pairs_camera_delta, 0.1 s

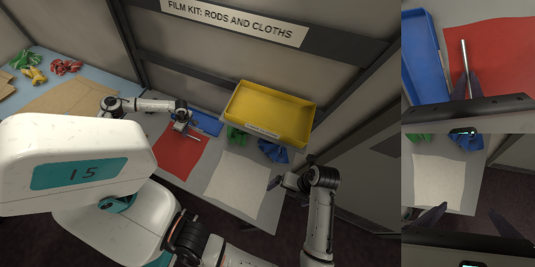R 345 249 730, 1 49 87, 90 37 -22, 128. L -91 2 1091, 1 49 87, -45 78 -44, 14. Base. Camera 973, -1 -49 -87

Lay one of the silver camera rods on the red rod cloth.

R: position x=+0 y=+0 z=+0 | L: position x=+1 y=+2 z=+3 rotation rx=+0.1 ry=+0.1 rz=+0.0 grip=-14 | base forward=+0 left=+0 turn_left=+0.0
